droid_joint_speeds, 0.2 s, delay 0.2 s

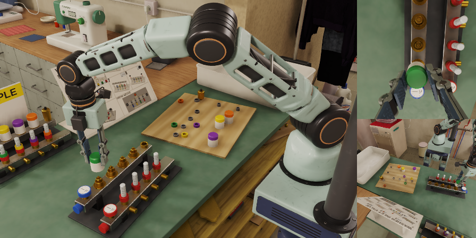R joints -55 46 -36 76 24 66 83, 527 308 171, 2 -6 -100, -91 -42 1, 37. Torso joints 438. Base. Camera -152 758 765, 54 -66 -52, -78 -63 -1

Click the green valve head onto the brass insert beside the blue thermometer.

[-0.01, 0.10, 0.05, 0.03, 0.04, -0.13, 0.02, 1.00, 0.000, 0.000, 0.000, 0.00]
